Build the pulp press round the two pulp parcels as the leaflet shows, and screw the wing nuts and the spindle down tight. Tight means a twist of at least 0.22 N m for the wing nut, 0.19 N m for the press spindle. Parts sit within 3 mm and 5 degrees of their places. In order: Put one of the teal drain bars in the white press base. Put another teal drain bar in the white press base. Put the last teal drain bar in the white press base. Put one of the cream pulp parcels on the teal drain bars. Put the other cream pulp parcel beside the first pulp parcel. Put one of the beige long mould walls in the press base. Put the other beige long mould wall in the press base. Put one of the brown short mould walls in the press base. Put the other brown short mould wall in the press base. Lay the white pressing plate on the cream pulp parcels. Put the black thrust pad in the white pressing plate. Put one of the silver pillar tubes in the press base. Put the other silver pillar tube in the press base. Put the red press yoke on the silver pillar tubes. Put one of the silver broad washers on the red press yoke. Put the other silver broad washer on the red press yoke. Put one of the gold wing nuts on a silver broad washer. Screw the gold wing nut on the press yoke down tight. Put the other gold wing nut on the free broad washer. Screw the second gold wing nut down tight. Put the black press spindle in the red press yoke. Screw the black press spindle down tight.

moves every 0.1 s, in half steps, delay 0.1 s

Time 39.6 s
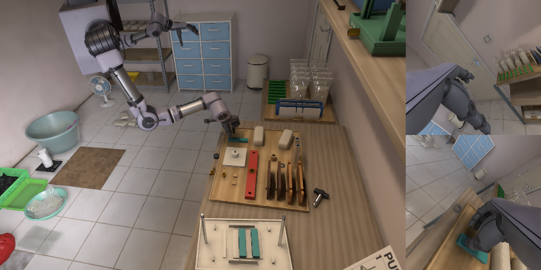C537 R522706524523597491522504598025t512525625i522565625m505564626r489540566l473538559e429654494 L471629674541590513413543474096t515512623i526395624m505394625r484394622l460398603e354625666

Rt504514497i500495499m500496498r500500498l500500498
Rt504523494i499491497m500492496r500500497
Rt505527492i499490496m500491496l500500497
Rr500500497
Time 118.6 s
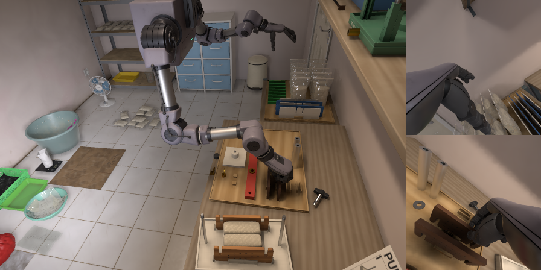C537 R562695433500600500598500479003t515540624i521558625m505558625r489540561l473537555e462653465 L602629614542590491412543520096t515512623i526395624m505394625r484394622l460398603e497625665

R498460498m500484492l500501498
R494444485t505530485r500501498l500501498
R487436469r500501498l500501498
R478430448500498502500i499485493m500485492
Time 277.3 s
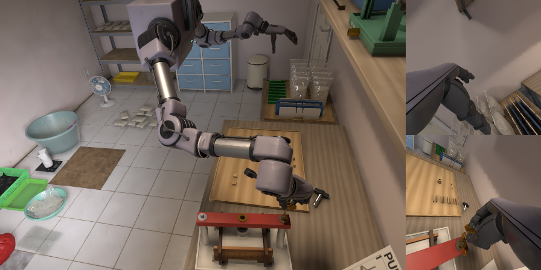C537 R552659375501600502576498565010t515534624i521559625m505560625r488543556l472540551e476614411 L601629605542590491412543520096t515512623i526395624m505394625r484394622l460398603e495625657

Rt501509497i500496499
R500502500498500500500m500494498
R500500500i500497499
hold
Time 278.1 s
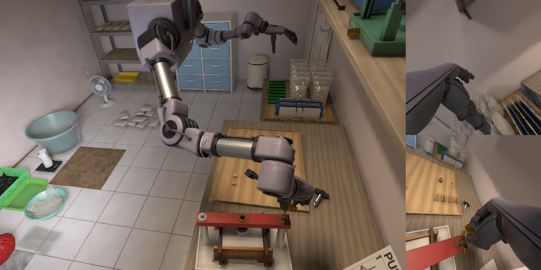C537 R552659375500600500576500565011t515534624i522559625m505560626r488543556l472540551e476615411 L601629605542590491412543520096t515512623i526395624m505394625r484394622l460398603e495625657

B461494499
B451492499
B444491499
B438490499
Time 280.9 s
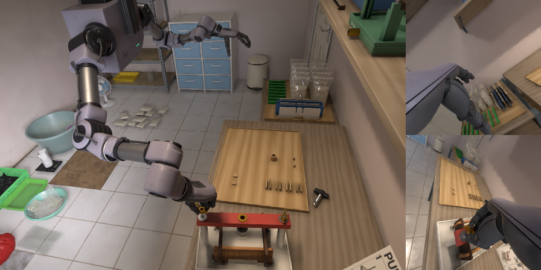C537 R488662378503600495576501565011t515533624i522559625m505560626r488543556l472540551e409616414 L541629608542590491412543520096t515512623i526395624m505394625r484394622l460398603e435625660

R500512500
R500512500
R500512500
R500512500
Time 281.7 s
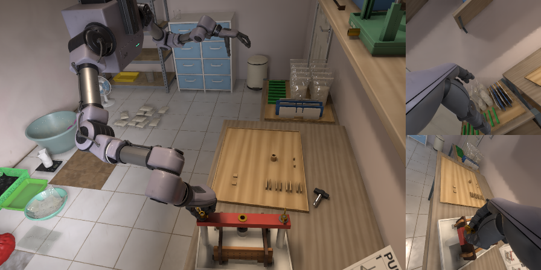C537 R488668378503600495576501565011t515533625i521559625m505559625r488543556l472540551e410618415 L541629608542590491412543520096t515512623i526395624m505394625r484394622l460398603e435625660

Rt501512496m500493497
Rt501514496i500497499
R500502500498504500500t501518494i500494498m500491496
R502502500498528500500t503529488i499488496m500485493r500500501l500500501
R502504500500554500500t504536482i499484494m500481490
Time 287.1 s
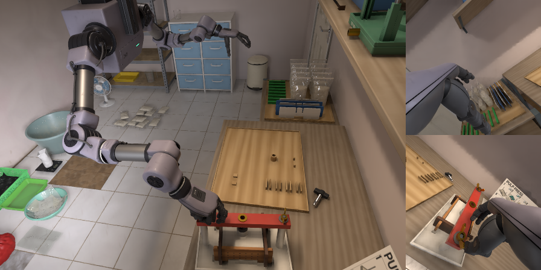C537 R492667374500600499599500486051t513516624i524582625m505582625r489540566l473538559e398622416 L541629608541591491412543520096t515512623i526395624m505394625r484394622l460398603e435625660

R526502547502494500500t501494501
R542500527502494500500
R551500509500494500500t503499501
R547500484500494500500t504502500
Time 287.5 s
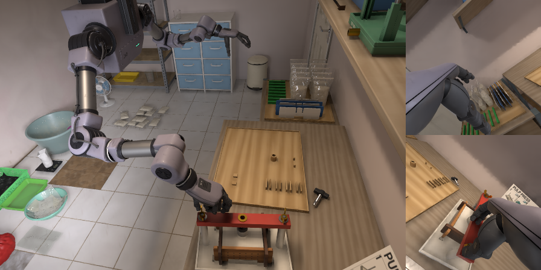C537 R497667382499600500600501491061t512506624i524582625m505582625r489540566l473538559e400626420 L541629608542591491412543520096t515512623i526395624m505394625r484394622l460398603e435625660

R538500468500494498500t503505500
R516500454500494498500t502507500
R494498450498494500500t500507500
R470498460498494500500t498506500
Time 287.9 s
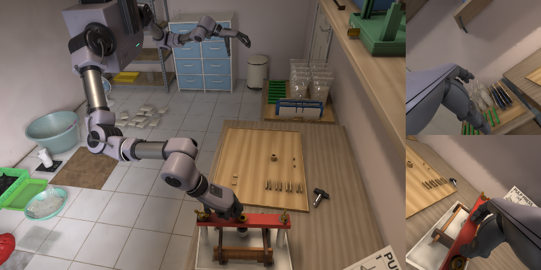C537 R503667375500600501600500495057t518510624i524582625m505582625r489540566l473538559e413626422 L541629608542590491412543520096t515512623i526395624m505394625r484394622l460398603e435625660

R453500476500494500500t497503500
R447502499500494500500t496500500
R452502520500494500500t497497500
R469504541500494500500t498495500
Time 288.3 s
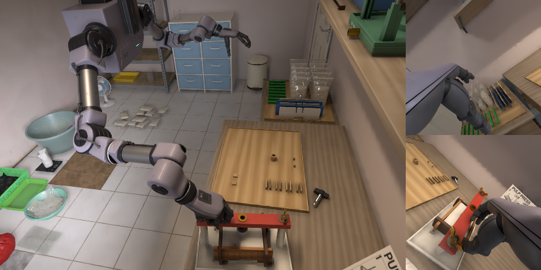C537 R495667372500600500600500499050t515517624i524582625m505582625r489540566l473538559e406622417 L541629608542590491412543520096t515512623i526395624m505394625r484394622l460398603e435625660

R487504555t499494500
R511502555502496500500t500494500
R531502542502494500500t502496500
R545500520t503498500
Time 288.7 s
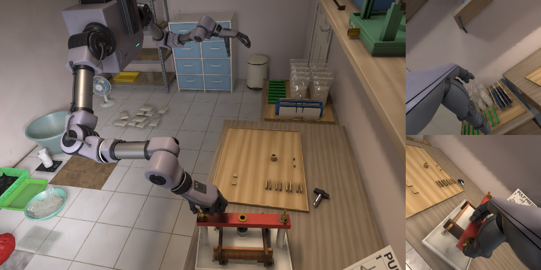C537 R493667382500600500600500503057t512510624i524582625m505582625r489540566l473538559e397622416 L541629608541591491412542520096t515512623i526395624m505394625r484394622l460398603e435625660

R551500500500496500500t504501500
R544500479500496500500t503503500
R535500463500496500500t502506500
R510498453t500507500
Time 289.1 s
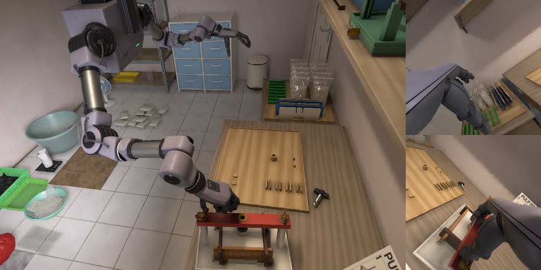C537 R502668381500600500600500506061t517506624i524582625m505582625r489540566l473538559e409626421 L541629608542590491412543520096t515512623i526395624m505394625r484394622l460398603e435625660

R488498451498496500500t499507500
R464500461t498504500
R451500477t497501500
R449502503500498500500t497498500
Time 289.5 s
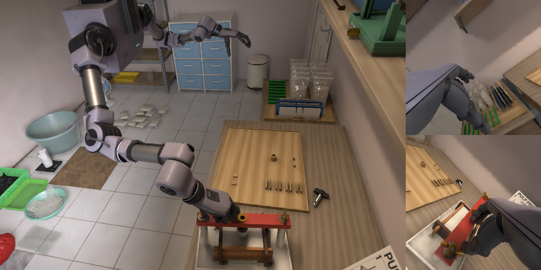C537 R499667372500600500600500508051t517516624i524582625m505582625r489540566l473538559e413623419 L541629608542590491412543520096t515512623i526395624m505394625r484394622l460398603e435625660

R455502525t497496501
R472504544t498495501
R493504552t499495501
R510502546t501496500
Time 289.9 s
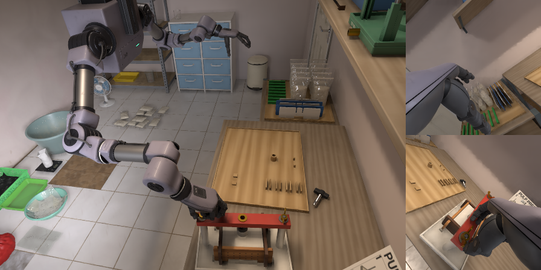C537 R491667378500600499600500509054t512513625i524582625m505582625r489540566l473538559e399620416 L541629608541591491412543520096t515512623i526395624m505394625r484394622l460398603e435625660

R519500532t502497500
R503502505t503499500
R481504481t504501500
R470508471t504503500
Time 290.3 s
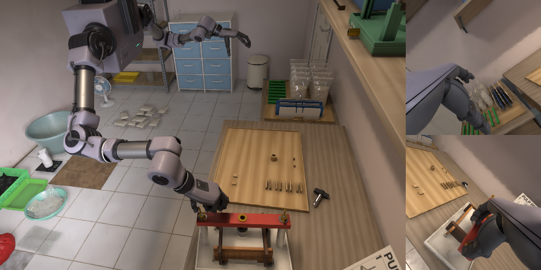C537 R493668382500600500600500509059t514508625i524582625m505582625r489540566l473538559e398623417 L541629608542590491412543520096t515512623i526395624m505394625r484394622l460398603e435625660

R474508473t501500499i500499500m500499500
R485506483t500503500i500495500m500495500
Rt499505500
Ri500495500m500495500
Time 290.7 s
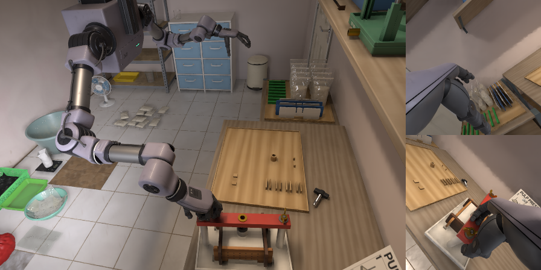C537 R488669378500600500600500509054t515511624i523579625m505580625r489540566l473538559e394619414 L541629608542590491412543520096t515512623i526395624m505394625r484394622l460398603e435625660

Rt500505500i500495500m500495500
Rt500504500i500495500m500495500
Rt500504500i500495500m500495500
Rt500504500i500495500m500495500
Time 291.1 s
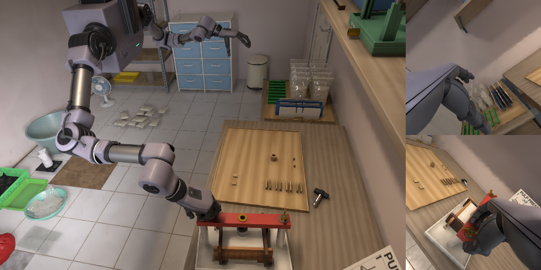C537 R488669377500600500600500509042t515517625i523573625m505573625r489540566l473538559e394619414 L541629608542590491412543520096t515512623i526395624m505394625r484394622l460398603e435625660

Rt500505500i500495500m500495500
Rt500505500i500495500m500495500
Rt500505500i500495500m500495500
Rt500505500i500495500m500495500
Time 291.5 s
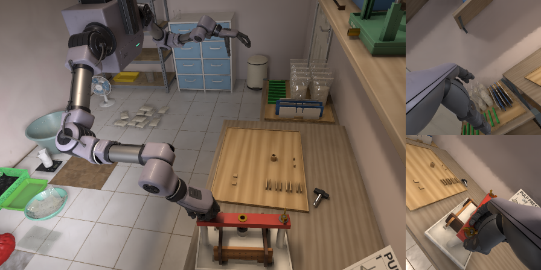C537 R488669377500600500600500509030t515522625i522567625m505567625r489540566l473538559e394619414 L541629608542590491412543520096t515512623i526395624m505394625r484394622l460398603e435625660

Rt500505500i500495500m500495500
Rt500505500i500495500m500495500
Rt500505500i500495500m500495500
Rt500505500i500495500m500495500
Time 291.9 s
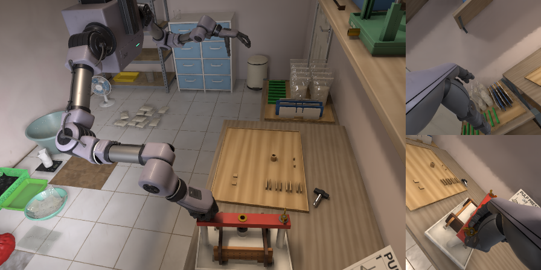C537 R488669378500600500600500509019t515528625i522562625m505561625r489540566l473538559e394619414 L541629608542590491412543520096t515512623i526395624m505394625r484394622l460398603e435625660

Rt500505500i500499500m500501500
R498502500t500505500i500501500m500501500
Rt500506498i500495498m500496498
Rt501517494i499488496m500489496r500500498l500500498
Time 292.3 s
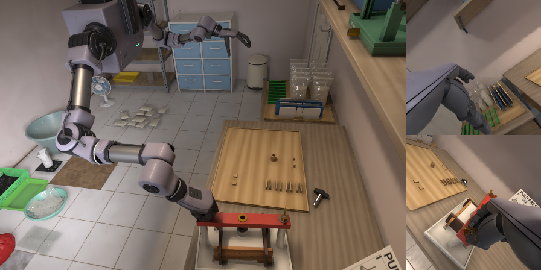C537 R488669377500600500600500509014t515532625i522561626m505561626r489540566l473538559e394619414 L541629608542590491412543520096t515512623i526395624m505394625r484394622l460398603e435625660

Rt503526489i499482494m500484493r500500497
Ri499484494l500500497
Rt504528488i499484494m500484492r500500497
Rr500500497l500500498
Rl500500498
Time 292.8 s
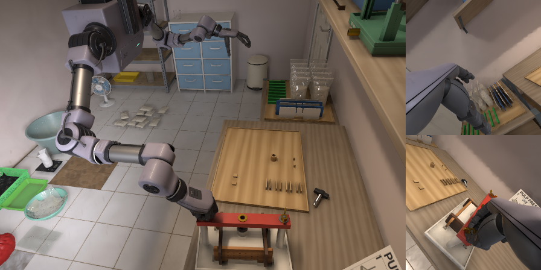C537 R488669378500600500600500509011t515533624i521558625m505560626r489540563l473538556e394619414 L541629608542590491412543520096t515512623i526395624m505394625r484394622l460398603e435625660

Rr500500497l500500498
hold
R500500500500502502500r500501497l500501498
R500500500500524502500
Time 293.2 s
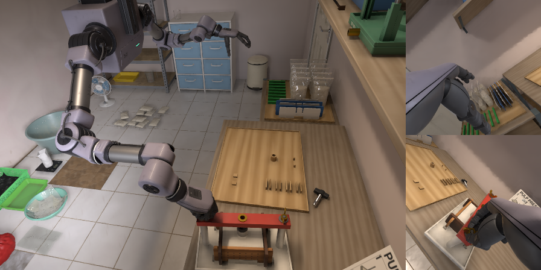C537 R488669378500600500600500509011t515533624i521558625m505560626r489540559l473538554e394619414 L541629608542590491412543520096t515512623i526395624m505394625r484394622l460398603e435625660

R500500502500550500500t504529487i499483493m500483491r500501498l500501498
R500502500500576500500t506533484i499482492m500481490r500501499
R500502500500596500500t508536482i498481491m500479488r500501499l500501499
R500500498500606500500r500501499l500501499
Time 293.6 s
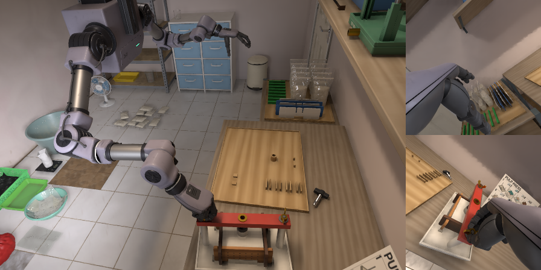C537 R489669378500600500595500468011t511533624i521557625m505561626r488542557l473539552e391622417 L541629608542590491412543520096t515512623i526395624m505394625r484394622l460398603e435625660

R501500496500610502500t511536482i499482492m500478488r500501499
R501500494500612502500i499486494m500476487
R499500496500608502500
R499500496500590502500t514537481
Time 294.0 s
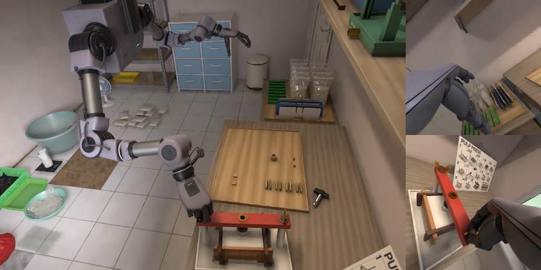C537 R489669378501600500545500410009t509533624i521554624m505561626r488543556l472540551e401636430 L541629608542590491412543520096t515512623i526395624m505394625r484394622l460398603e435625660

R498500498499566504500
R496500497499546504500t517538481i499489495
R496502497500538502500
R496500499500524502500i499491496m500474486
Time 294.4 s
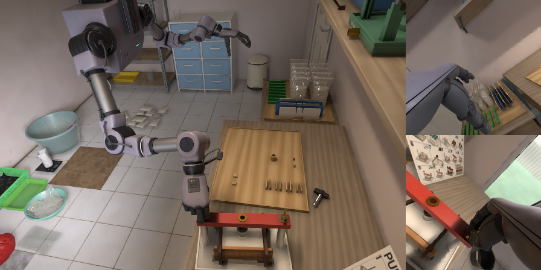C537 R490669377501600500501500400009t511534624i521552623m505563627r488543556l472540551e417640439 L541629608542590491412543520096t515512623i526395624m505394625r484394622l460398603e435625660

hold
hold
R494502497502516500500
R494502497502528500500t515537481m500473485
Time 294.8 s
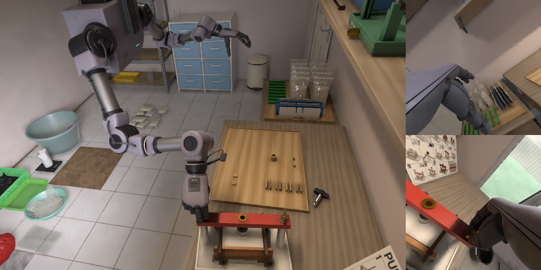C537 R490669377500600499493499400009t511534624i521552624m505563627r488543556l472540551e420640441 L541629608542590491412543520096t515512623i526395624m505394625r484394622l460398603e435625660

R496502499502522500500
hold
Rt517537481i499491496m500473484
hold
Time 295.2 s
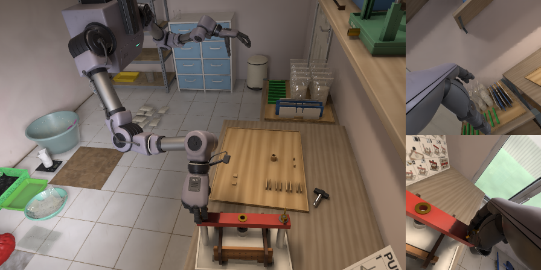C537 R490669377501600499482499402009t510534624i521552623m505563627r488543556l472540551e424639442 L541629608542590491412543520096t515512623i526395624m505394625r484394622l460398603e435625660

hold
R496502499502516500500
R496502499502526500500
R496502499502522502500t517537480i499492496m500473484
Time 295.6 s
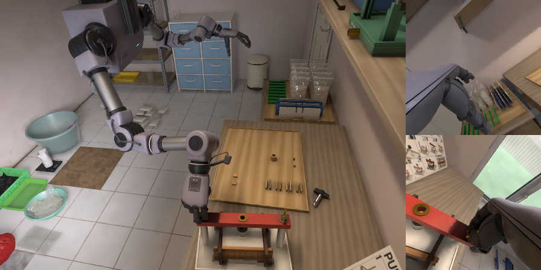C537 R490669377501600499476500403009t511533624i521552624m505563627r488543556l472540551e425639442 L541629608542590491412543520096t515512623i526395624m505394625r484394622l460398603e435625660

Rt519537480m500475485
Rm500473483
Rm500474485
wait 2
R496502499502494500500t511520493i500496499m500486494
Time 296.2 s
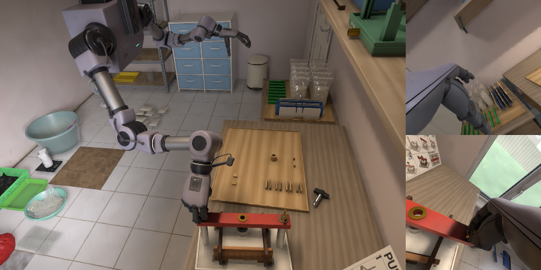C537 R490669377500600499471499404009t511534623i521552623m505563627r488543556l472540551e428638443 L541629608542590491412543520096t515512623i526395624m505394625r484394622l460398603e435625660

R494502499502484500500t500499500i500499500m500499500
R494502501500478500500i500501500m500501500
R494502501500476500500
R494500501502474500500t500500499i500501500m500502500
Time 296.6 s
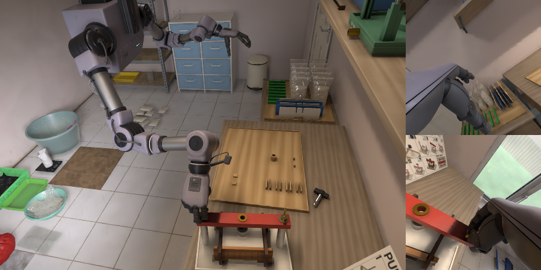C537 R490669377500600499481499402012t511531624i521553624m505563627r488543556l472540551e424639442 L541629608542590491412543520096t515512623i526395624m505394625r484394622l460398603e435625660

R494496501502472500500m500502500
R494482499500468500500t500496500i500505500m500505500r500500501
R494468499500464502500t502493500i501512500m500507499r500498505l500499504
R487456502501468506500t503490501i502517500m500508499r500497506l501498505
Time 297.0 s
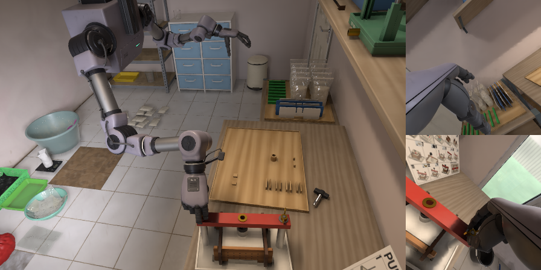C537 R489668377500600500501500400016t511530623i521557625m505566627r488543556l472540551e418640439 L541629608542590491412543520096t515512623i526395624m505394625r484394622l460398603e435625660

R479454507500476514500t503494501i501512501m500504499r500498507l501498507
R453460514497486530500r500499506
R426472520492492545500r500500504l500500503
R409494525490494557500m500499500
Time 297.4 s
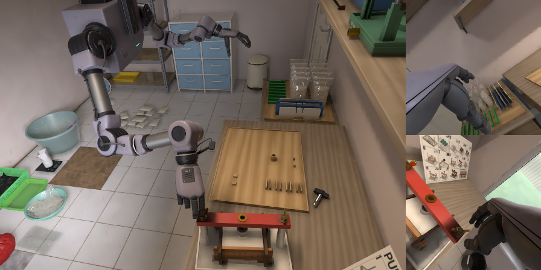C537 R483659379489599497518500402035t514522624i523572625m505572626r489540564l473538558e412638435 L541629608542590491412543520096t515512623i526395624m505394625r484394622l460398603e435625660

R398512529489494563500l500500501
R400520528490496561500
R409520525490496557500
R430516519494496546500r500500501
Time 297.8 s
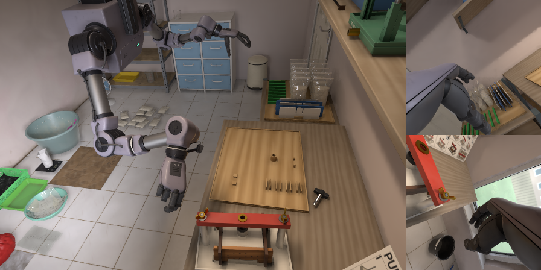C537 R461659383450586488523499403035t514522624i523572625m505571625r489540565l473538559e407642439 L541629608542590491412543520096t515512623i526395624m505394625r484394622l460398603e435625660

R453512512497498532500
R477506506497500516500
R491502503499500506500
hold
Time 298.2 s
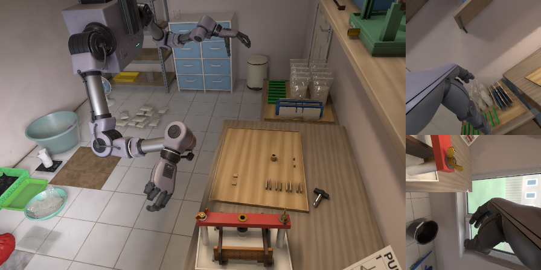C537 R450661386432571484524501403035t514522624i523572625m505571625r489540566l473538559e403645443 L541629608542590491412543520096t515512623i526395624m505394625r484394622l460398603e435625660

hold
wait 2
R502500500
hold
hold
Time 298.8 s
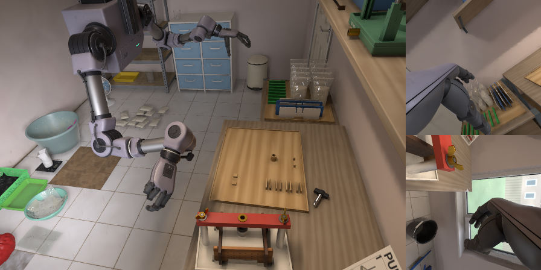C537 R450661386431571484524501403035t514522624i523572625m505571625r489540566l473538559e403645443 L541629608542590491412543520096t515512623i526395624m505394625r484394622l460398603e435625660

hold
B501500501
B506499506
B516498515
B528497527
B539496537
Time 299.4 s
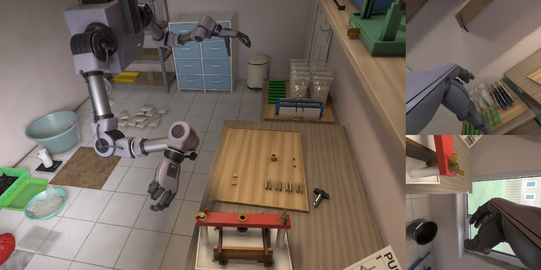C537 R455661386431571482526501403035t514522624i523572625m505571625r489540566l473538559e408645442 L542629610542591492411542518096t515512623i526395624m505394625r484394622l460398603e436625660

B549495547
R504500499 B556495554
B562494560
B565494563
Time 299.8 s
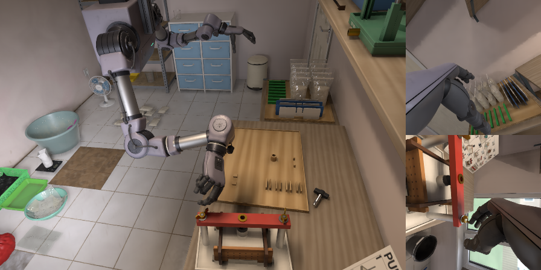C537 R494661389434571473539501408035t514522624i523572625m505571625r489540566l473538559e440645439 L551629622543590497410543506096t515512623i526395624m505394625r484394622l460398603e439625658

B568494566
B567495565
B563495561
B558495556
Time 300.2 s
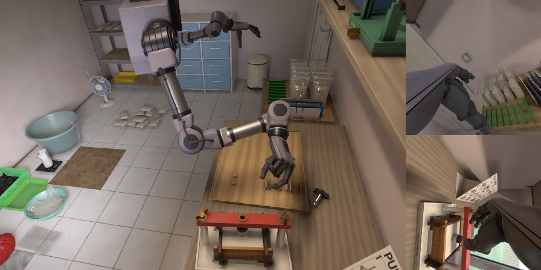C537 R550661402441571461555501417035t514522624i523572625m505571625r489540566l473538559e486645441 L561629642543590505410543489096t515512623i526395624m505394625r484394622l460398603e444625656

B552495550
B542496541
B533497533
B522498522
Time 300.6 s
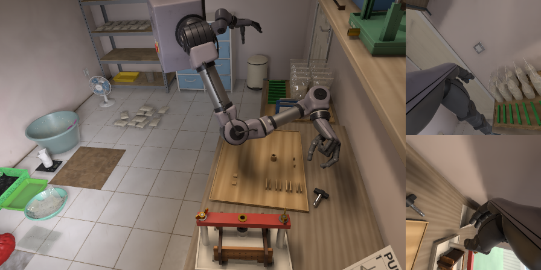C537 R591661420447571453567501426035t514522624i523572625m505571625r489540566l473538559e522645449 L566629659541590511413543476096t515512623i526395624m505394625r484394622l460398603e448625655

B510499510
hold
hold
hold
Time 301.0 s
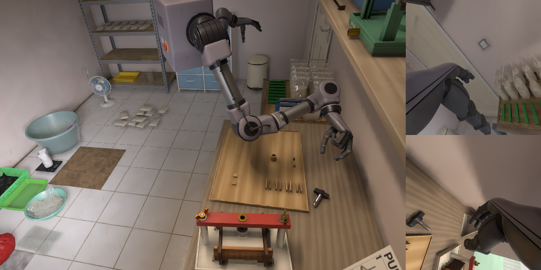C537 R601661426449571451570501429035t514522624i523572625m505571625r489540566l473538559e531645452 L566629664540590513414543472096t515512623i526395624m505394625r484394622l460398603e449625655

hold
hold
hold
R500522500
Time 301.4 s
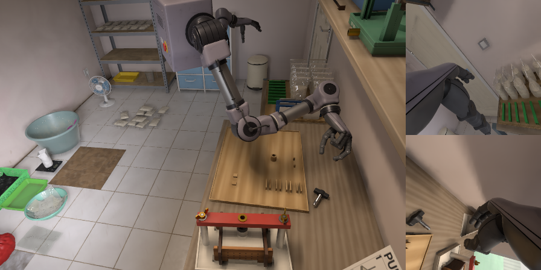C537 R600661426449571451570501429035t514522624i523572625m505571625r489540566l473538559e531645452 L566629664540590513414543473096t515512623i526395624m505394625r484394622l460398603e448625655

R500548498
R498580498
R500600498
R500610498
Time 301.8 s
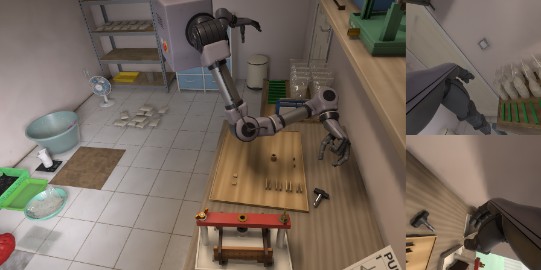C537 R600670426449571451570501429035t514522624i523572625m505571625r489540566l473538559e529647454 L566629664540590513414543472096t515512623i526395624m505394625r484394622l460398603e449625655

R498604498
R498580498
R500554498
R502526500
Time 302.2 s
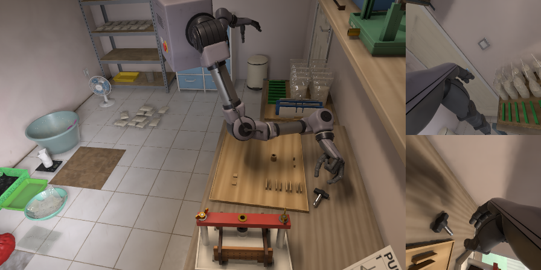C537 R600691425448570451570501429034t514522624i523572625m505571625r489540566l473538559e527650460 L566629664540590513414543472096t515512623i526395624m505394625r484394622l460398603e449625655

R500512500
hold
hold
hold
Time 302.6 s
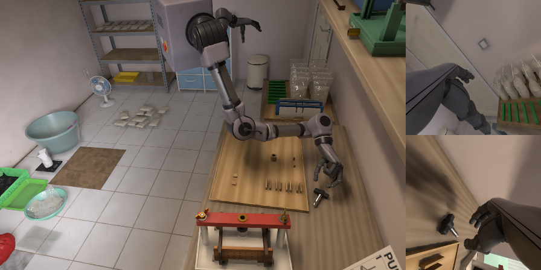C537 R600695425449571451570501429034t514522624i523572625m505571625r489540566l473538559e527650461 L566629664541590513414543472096t515512623i526395624m505394625r484394622l460398603e449625655

hold
hold
hold
hold
R498498500
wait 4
Rt500497501i500505502m500496498
Rt500486502i501516503m500483486
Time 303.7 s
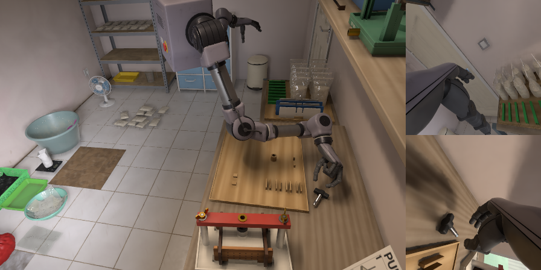C537 R600694425449571451570501429035t514522624i523572625m505571625r489540566l473538559e527650461 L566629664540590513414543472096t515512623i526395624m505394625r484394622l460398603e449625655

Rt500475501i502525501m500473468
Rt501471498i503526498m500478458
Rt501479496i502518496m500491468
Rm500500482
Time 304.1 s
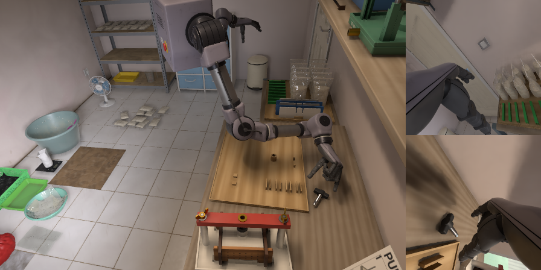C537 R600694425449571451570501429062t515495625i525600626m505544588r489540566l473538559e527650461 L566629664540590513414543472096t515512623i526395624m505394625r484394622l460398603e449625655

Rm500499492
Rm500499495
Rt500499500
hold
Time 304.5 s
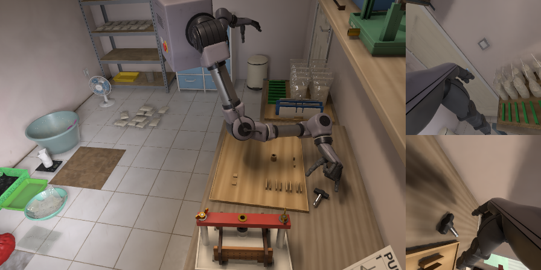C537 R600694425449571451570501429069t515488623i525601626m505544575r489540566l473538559e527650461 L566629664540590513414543472096t515512623i526395624m505394625r484394622l460398603e449625655

hold
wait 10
R502510500t500508502i500499500
R504520501500500502500t500512502i500496500
R506524501t500514501i499493499
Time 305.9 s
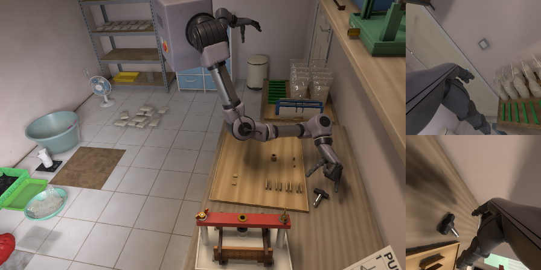C537 R600696425449571451570501429065t515491624i525598627m505544574r489540566l473538559e527650461 L566629664540590513414543472096t515512623i526395624m505394625r484394622l460398603e449625655

R506522501502498502500t500512500i500495499
R506522503t500504499
R504524503t500503500i500496499
R504524503t500502500i500497500
